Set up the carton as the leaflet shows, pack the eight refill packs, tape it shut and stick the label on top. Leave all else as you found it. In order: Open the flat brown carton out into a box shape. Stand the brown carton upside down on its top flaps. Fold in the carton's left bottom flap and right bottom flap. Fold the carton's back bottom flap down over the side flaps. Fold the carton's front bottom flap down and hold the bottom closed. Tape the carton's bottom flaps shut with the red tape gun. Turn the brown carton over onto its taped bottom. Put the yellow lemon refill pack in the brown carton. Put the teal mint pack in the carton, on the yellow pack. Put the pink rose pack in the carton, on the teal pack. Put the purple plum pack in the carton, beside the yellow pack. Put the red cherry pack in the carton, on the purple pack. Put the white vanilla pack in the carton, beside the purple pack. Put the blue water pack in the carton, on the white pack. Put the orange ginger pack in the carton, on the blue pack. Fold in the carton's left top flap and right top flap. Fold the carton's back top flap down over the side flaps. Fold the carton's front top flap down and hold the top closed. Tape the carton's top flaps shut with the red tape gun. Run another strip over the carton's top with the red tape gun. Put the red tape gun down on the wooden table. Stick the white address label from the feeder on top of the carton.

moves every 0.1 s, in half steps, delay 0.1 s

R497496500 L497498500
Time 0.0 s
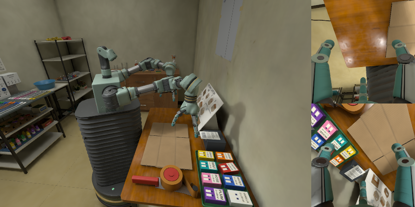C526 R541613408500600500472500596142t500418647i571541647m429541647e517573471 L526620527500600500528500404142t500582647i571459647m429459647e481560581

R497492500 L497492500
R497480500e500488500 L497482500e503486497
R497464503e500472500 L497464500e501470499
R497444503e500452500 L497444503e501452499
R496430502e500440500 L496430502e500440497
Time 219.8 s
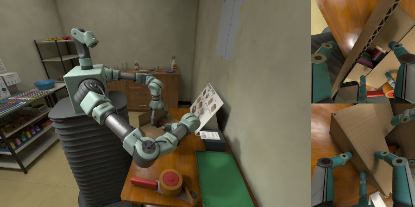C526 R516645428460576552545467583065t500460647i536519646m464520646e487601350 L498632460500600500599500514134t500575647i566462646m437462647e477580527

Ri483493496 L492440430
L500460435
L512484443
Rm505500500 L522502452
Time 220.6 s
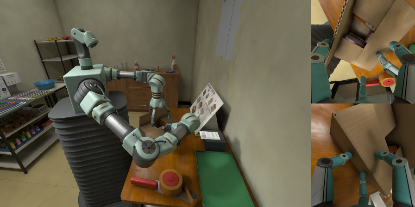C526 R516645427460576552545467583064t500460647i535519647m464520647e487601350 L500623443499600501599501513141t500576646i574458643m435462646e482572510

L512556473i484507506
Rm506499499 L508558480i481509507
Ri483494496 L502556489i479510507e491550492
L498550496i477511508
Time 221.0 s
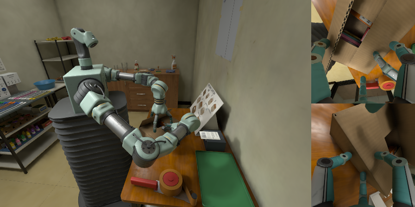C526 R516645427460576552545467583064t500460647i535519647m465520647e487601350 L502630438498600502599501513142t500576646i576457642m435462646e481576504

Ri483495496 L496544502i479509507
L494536503i483507505
Rm506499499 L496528504i486504503e498512511
L497522503i489503503
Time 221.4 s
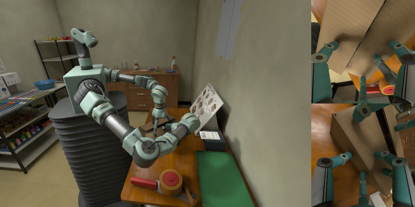C526 R516645427460576552545467583064t500460647i535519647m465520647e488601350 L502637437499600502599501513132t500576646i562465648m435462646e480581503

Li490501502
Li491501502
Rm506500499 Li492500502
Lt500500501i493500502
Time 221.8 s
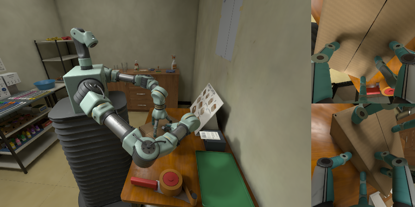C526 R516645427460576552545467583064t500460647i535520647m465520647e488601350 L502638438499600501599501513132t500575646i561466648m435462646e481580503

Rm506500499 Li494499502m500501501
Ri483496495 Li494498502
R504502493t500491500i491500497m498505500 Li495498501
R511496485t500487500i496503498m492508500 Li496497501
R520486464494500495500i499504499m490509500 Li497497500
R527476438493498490500i502504500m491504500 L496514502t500501499i498496499
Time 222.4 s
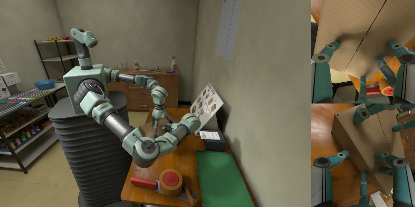C526 R517645426460576551545467583074t500451647i533523645m462525647e488601350 L502638438499600501599501513132t500575647i561465649m435462647e481580503

R514470409488498483500i507503501m495500500
R491470386482496478500i511502501m497499500 Li499496499m500502500
R456474371478494471500i510501501 Li500496500
R421480367475492468500i507501501 Li500495500
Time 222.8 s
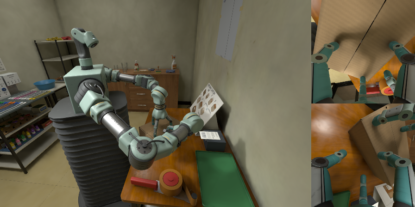C526 R518641409468584544540470587087t500448647i542526646m455527647e483592339 L503638437500600500599500513133t500575646i562464647m435461647e481580504

R395486369475492468500i504501500 Li501495500
R381488373473492470500 Lm499503500
R375488373473492470500 Li501496499
R374488375471492470500
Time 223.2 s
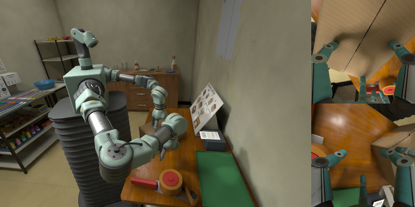C526 R504640391481593532533475591089t500448647i546527646m454527647e469582324 L502638437500600500599500513134t500576646i563462647m435462646e481580504

R378494379472492471500 Li501496500
R385504388475492474500 Lt500499501i501497500m499503501
R405520409481494479500 Li501497500
R430536435487496488500 Li501498500
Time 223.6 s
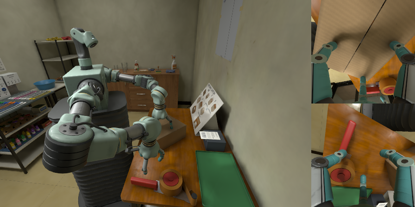C526 R484640369496599516525486596090t500448647i546527646m454527647e446551312 L502638437500600500599500513135t500577646i565461647m435462647e480580504

R459536462493498493500
R479526481 Lt500498501
Lm498502500
Li501499499
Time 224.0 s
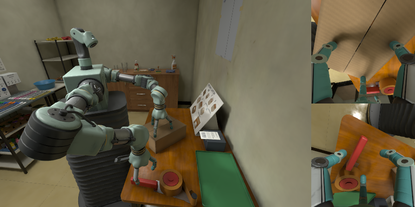C526 R479645364499599513524488596090t500448647i546527646m454527647e443547312 L502638437500600500599500513136t500576647i565461647m435462647e480580504

Lt500498500
Li501500499
Li501500500
Rt500513500i498499500m490506500 Lt500497500i501501500
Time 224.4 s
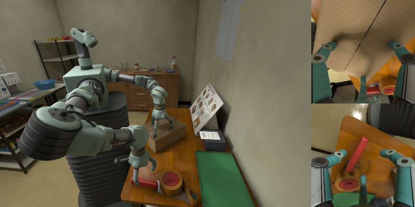C526 R479645364499599513524488596090t500448647i546527646m454527647e443547312 L502638437500600500599500513136t500576646i565461646m435462647e480580504

Rt500520500 Lt500497501
Rm491505500 Li501501501
Li501502501
Lm499503500
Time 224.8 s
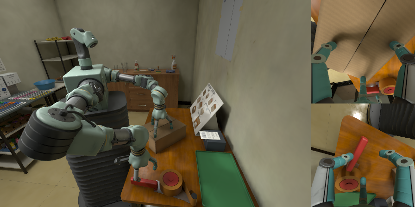C526 R479645364499599513524488596084t500466647i544526646m445532647e443547312 L502638437500600500599500513136t500576646i565461646m434462647e480580504

hold
Lt500496501
hold
Li501502500
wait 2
R496498496500504500500 Lt500495501i501503500
R495498490500508500500 Li501503501
R492498485500512500500
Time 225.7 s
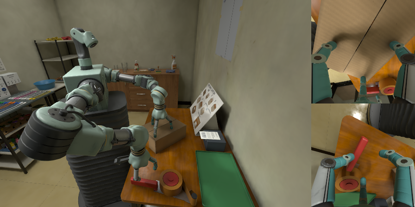C526 R479645364499599513524488596083t500467647i544526646m444533647e443547312 L502638437500600500599500513136t500576646i566461646m434462646e480580504

R492498485500514500500
R494498489 Lt500495502i500504501
hold
Lm500502501
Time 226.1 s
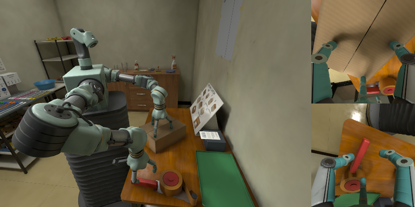C526 R478646361500599513530488594083t500467647i544526646m444533647e442544312 L502638437500600500599500513136t500576646i566462647m434463646e480580504

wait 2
Lt500495501
Li500504500
Li500505500
R501498501
Lt500494501i499505501
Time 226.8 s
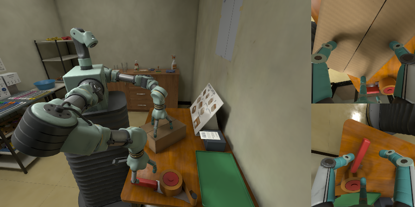C526 R478646361500599513531488594083t500467647i544526646m444533647e442544312 L502638437500600500599500513136t500576647i566461646m434463647e480580504

Lm500501500
R499498501
hold
Lm501502500
R497506500 Li498506502
R497522500
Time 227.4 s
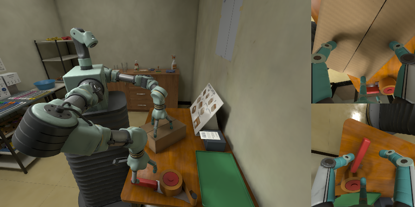C526 R478646361500599513531488594083t500467647i544526646m444533647e442544312 L502638437500600500599500514136t500575646i566462646m434462647e480580504

R496540502
R497558503
R497564500
R497560497499500499500 Li497506502
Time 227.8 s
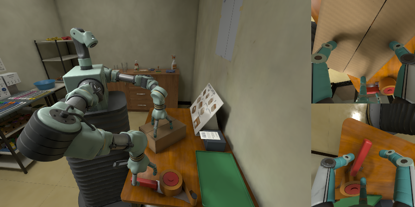C526 R478652361500599513531488594083t500467647i544526646m444533647e445550311 L502638437500600500599500514136t500575646i566462646m434462646e480580504

R495546493 Lt500495502
R495530490
R495516490 Lm501501501
hold
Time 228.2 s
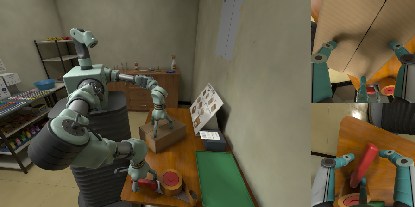C526 R478659360500599513531488594083t500467647i544526646m444533647e446554312 L502638437500600500599500514136t500576647i566462647m434462646e480580504

R499502499
Li496506501
hold
Lm502501501
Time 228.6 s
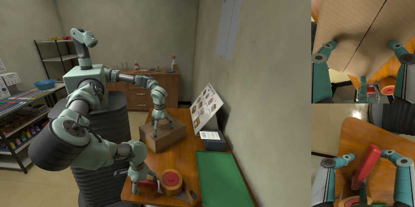C526 R478661359500599512531488594083t500467647i544526646m444533647e446554312 L502638437500600500599500514136t500575647i566462646m434462647e480580504

Rt500511500i498499500m501499500
Rt500514501
Rt500523493i498499500 Lt500495501
Rt500528484 Li495506502
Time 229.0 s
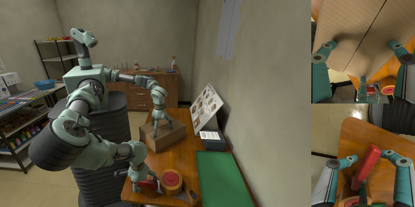C526 R478661359500599512531488594072t500482646i543525646m444532647e446554312 L502638437500600500599500514136t500575647i566462646m434462647e480580504

Rt500527482
Rt500522483
Rt500520482i499496500m501496500 Lt500495501
Rt500520481i499490500m502492500 Li495507503
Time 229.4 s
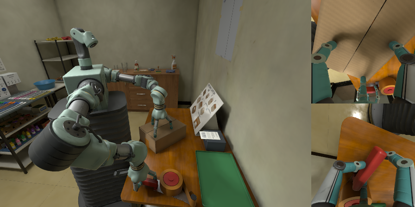C526 R478661359500599513531488594063t500500636i542530646m444536646e446554312 L502638437500600500599500514136t500575647i566462646m434462647e480580504

Rt500519481i499484501m503487501 Li494507503
Ri496482501m504482501
Ri494481500m505481501 Lt500495501
hold
hold
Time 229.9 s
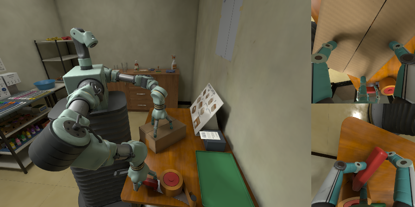C526 R478661359500599513530488594063t500501635i542531647m444534646e446554312 L502638437500600500599500514136t500575647i566462647m434462647e480580504

R501478501505502507500
R504458501512504514500 Li494507502m503501501
R512432505521506525500
R516414512527506530500
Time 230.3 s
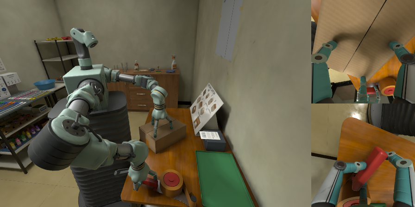C526 R478659359497599514531487594062t500501635i542531647m444533646e446553312 L502638437500600500599500514136t500575647i566462647m434462647e480580504

R523402519532506536500 Li493507502
R528398526537508537500
R532398530538508538500i501488499m502500501
R535400535538508538500i500485498m502500502
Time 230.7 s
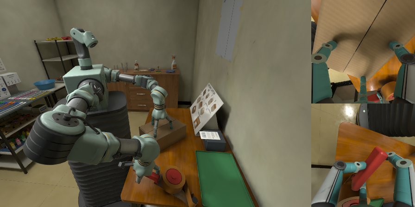C526 R481645361480594529538480590062t500500635i541531647m444532646e445549312 L502638437500600500599500514135t500575647i566462646m434462647e480580504

R538404538537506537500i499484498m503499502
R541408541538508535500i495482498m504492503
R544414544538508535500i493480499m506485502
R547418546538508535500i492480499m507480501 Lt500496501i492507503m503501500
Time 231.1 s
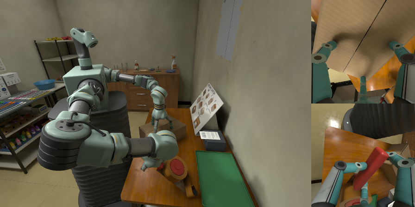C526 R486630367463580547547472584066t500502634i542532645m444538646e449555312 L502638437500600500599500514135t500575647i566462646m434462647e480580504

R547424549537510537500
R550428552535510538500
R553428555535510538500
R557424559535510538500 Lm504501501
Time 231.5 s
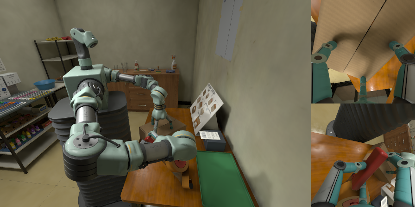C526 R494618375452560564558467575062t500501635i541532646m444531647e457568315 L502638437500600500599500514136t500575647i566462646m434462646e480580504

R560412561534512537500
R560400564534512537500 Lm504501502
R562388566534512537500
R563384567534512537500
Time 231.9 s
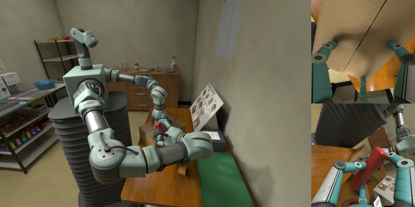C526 R504602386445532577571468563062t500501635i540532646m443531647e469581324 L502638437500600500599500514135t500575647i566462647m434462646e480580504

R565386568534512537500
R566394573532512536500
R567408584529510530500 Li491508502
R569422596525508523500
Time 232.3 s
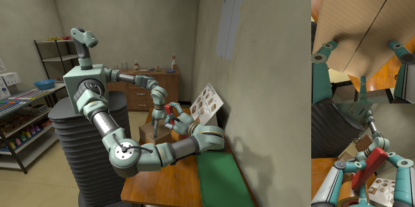C526 R514587395446509584580473554062t500501635i540532646m443531647e477586331 L502638437500600500599500514135t500575647i566462647m434462646e480580504

R571440612517506513500 Li491508503
R570452625512504505500
R565464636 Li492507503
R558472644 Lm505501502
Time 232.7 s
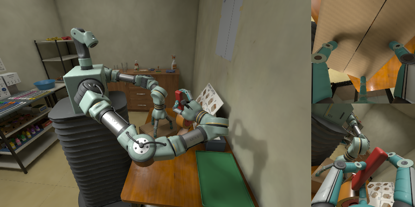C526 R525576411449494586584476549062t500501635i540532646m443531646e488590344 L502638437500600500599500513135t500575647i565463647m434462647e480580504

R548478648
R540484651500502500500 Li492506503
R528490655499502501500
R520498655497502503500 Lt500497501m505501501
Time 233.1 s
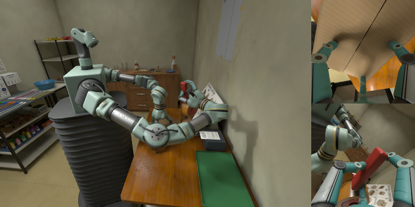C526 R534572433449493586584476549062t500501635i540532646m443531646e499590361 L502638437500600500599500513135t500575647i565463647m434462647e480580504

R510508654 Li492506502
R501520649497500503500
R496542633497500503500
R494562609496500504500
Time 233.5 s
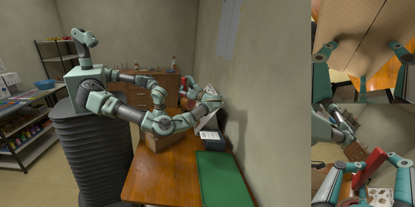C526 R538574457449494586585479549062t500501635i540532646m443531646e505591377 L502638437500600500599500513135t500575647i565463647m434462647e480580504

R494576577496502504500
R495578547496502504500i503490501m502501500
R497554524i503486501m504502500 Li493505502
R496530510i500485501m505501500
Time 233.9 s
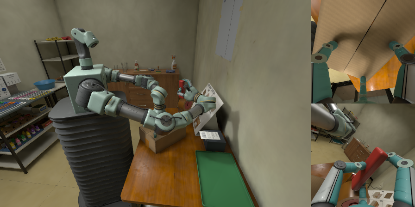C526 R537584472449494586585483549063t500501635i541532646m443532646e506595388 L502638437500600500599500513135t500575647i565463647m434462647e481580504

Ri497482501m506494501
Ri494481501m506486502
R496496502500500497500i493480500m507481503
Lt500498501
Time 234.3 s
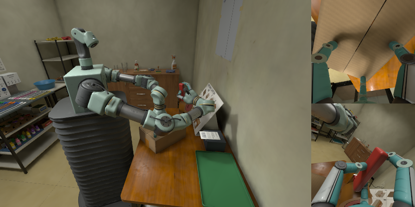C526 R537589473449494586586484549065t500503634i542532647m445538645e505597389 L502638437500600500599500513135t500575647i565463647m434462647e480580504

R494498500499500499500
R491502497497500503500 Li493504502
R487506493493500507500
R484508491489500515500
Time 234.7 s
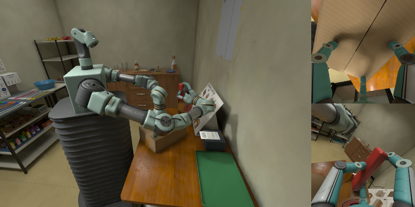C526 R537589473449495586586484549062t500501635i541532647m444533646e505597388 L502638437500600500599500513135t500575647i565463647m434462647e480580504

R484506491485500519500
R486502492481500523500
R488498495480500525500
R490494496478500529500i502489498m500495500
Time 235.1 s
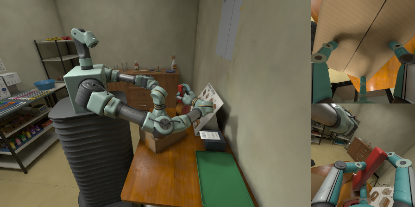C526 R535591472450496586587496550062t500501635i541530647m445535646e504598385 L502638437500600500599500513135t500575647i565463647m434462647e480580504

R490494496478500529500i502486497m498487500 Li493503502
R490492496480500528500i502486497m500485501 Lm506501501
R491492497484500520500i499484498m504482502
Ri495484500m506481503 Li494503502
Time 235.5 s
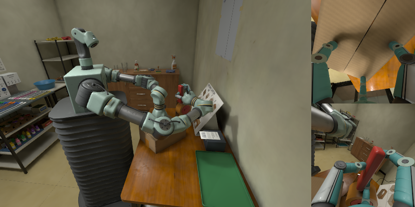C526 R535590471450499587586511550065t500501635i545525645m449546644e504598383 L502638437500600500599500513134t500575647i565463647m434462647e481580504

Ri494486501m508480503 Lt500499500
R493496499495500509500 Lm505502501
hold
hold
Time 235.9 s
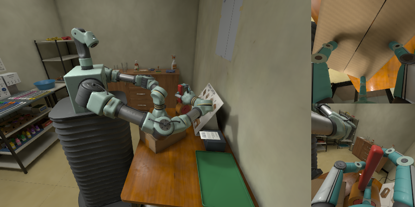C526 R534590471450499587586516549063t500501636i546522646m454548644e504597382 L502638437500600500599500513134t500575647i565463647m435462646e481580504

R496496499 Lm505502502
hold
R496486499
R496474499497500503500 L496512504
R496458499499500501500
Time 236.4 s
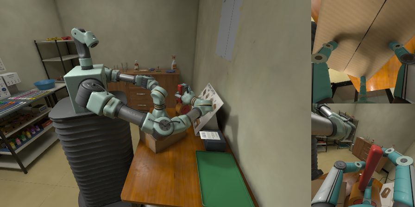C526 R534589471451499587586516549063t500500636i546522646m455548644e504597382 L502638437500600500599500513134t500575647i565463647m435462647e481580504

R494450497500500500500
R491446497503500497500 Lm504502502
R487450493504500493500 Li495502502
R478458488508500488500
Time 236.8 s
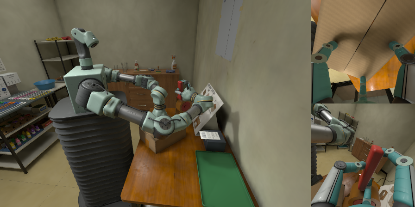C526 R534583471451498587586513549063t500501636i546522646m454547644e504595381 L502638437500600500599500513134t500575647i565463647m435462647e480580504

R471468481512500484500 Lt500500501
R465480476513500483500
R462492473513500483500 L496512504i495502501m504502501
R464496474511500485500 L495506506
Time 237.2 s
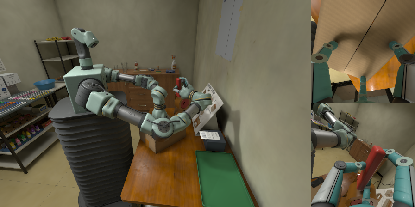C526 R530578468450497587587502550063t500501635i546525647m452544645e503596378 L502638437500600500599500513134t500575647i565463647m435463647e480580504

R467500477508500488500 L492500512t500500499
R471500481 L479490532i496501501
R474498484503498494500 L463484558
R471498484501498496500 L441482593m500499500
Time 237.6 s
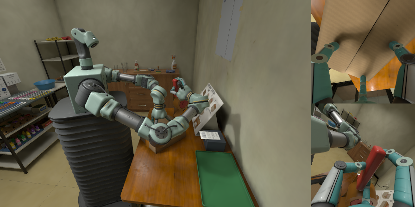C526 R525578463450496587587493549063t500501635i546525647m452544645e500599371 L500637440500600501599500513129t500575646i561464648m438464648e481580508

R468498484 L425486619499502499500i503499499m497499499
R465498481501500499500 L422494622i504498499m497498499
R462498476501500499500 L430504607m497499499
R456498470503500497500 L450516574
